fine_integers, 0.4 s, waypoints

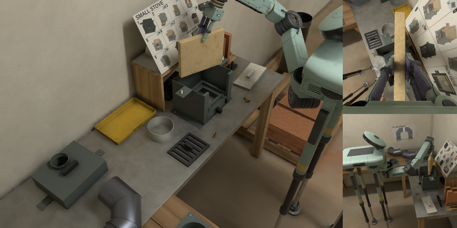R 730 52 425, 17 39 -90, 92 -39 0, 25. Base. Camera -62 1156 1266, 48 -52 -71, -76 -65 -4
72961,5160,42519,-23730,-15781,-5379,2466,0,0,0

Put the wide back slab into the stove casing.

74699,5485,41815,-23506,-15914,-5393,1544,-17,24,0
